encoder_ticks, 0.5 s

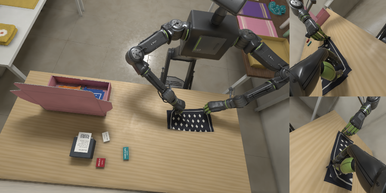R joints 88 48 -115 106 108 -32 -50, 416 -120 54, 8 1 -100, 1 100 1, 0, tips 14 39 125, 24 50 126, 4 52 126, -12 47 122, -28 49 109. L joints 89 49 -118 108 108 -31 -50, 398 117 47, 6 -1 -100, 2 100 -1, 21, tips 14 -28 124, 23 -64 127, 4 -64 127, -12 -63 122, -28 -65 110. Torso joints 436. Base. Camera 841 -415 1082, -43 6 -90, -7 99 10
3048,2598,737,3253,3274,1680,1480,0,14,39,125,24,50,126,4,52,126,-12,47,122,-28,49,109,3056,2600,708,3279,3279,1697,1475,21,14,-28,124,23,-64,127,4,-64,127,-12,-63,122,-28,-65,110,436,0,0,2048

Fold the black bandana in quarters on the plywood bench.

3050,2598,738,3254,3274,1679,1481,0,17,61,116,20,38,121,5,44,122,-12,47,122,-28,49,109,3055,2587,677,3290,3246,1730,1500,31,14,-24,125,22,-70,125,4,-69,125,-12,-70,122,-27,-71,109,434,0,0,2048
